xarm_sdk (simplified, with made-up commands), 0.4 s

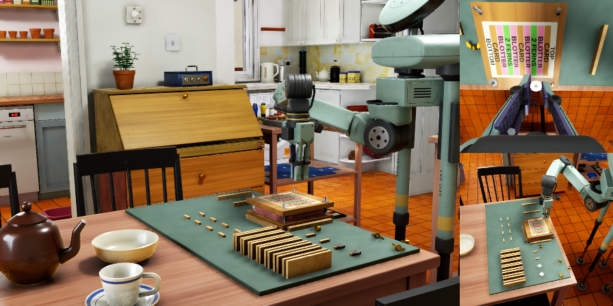R 535 95 878, 1 1 -100, 39 -92 0, 19. Base. Camera 946 1600 1199, -14 -98 -16, -99 15 -2
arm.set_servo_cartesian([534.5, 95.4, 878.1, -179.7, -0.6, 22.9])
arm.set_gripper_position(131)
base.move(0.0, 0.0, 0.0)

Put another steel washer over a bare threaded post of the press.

arm.set_servo_cartesian([534.0, 54.4, 880.0, -180.3, -0.2, 22.9])
arm.set_gripper_position(99)
base.move(0.1, 0.0, 0.0)
